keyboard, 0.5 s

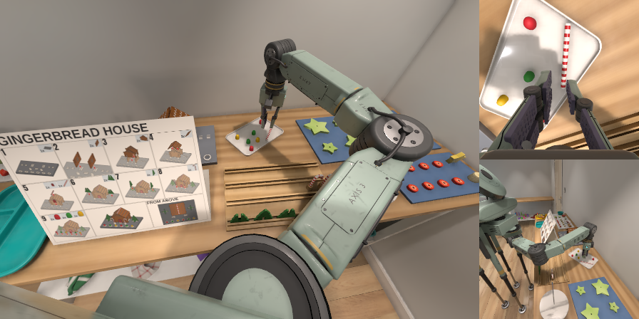R 115 417 545, 0 100 1, 94 1 -33, 20. Base. Head 13 50. Camera 1344, 0 77 64, 100 0 0

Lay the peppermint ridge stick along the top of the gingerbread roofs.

> d17 f9 w15 k1 e2
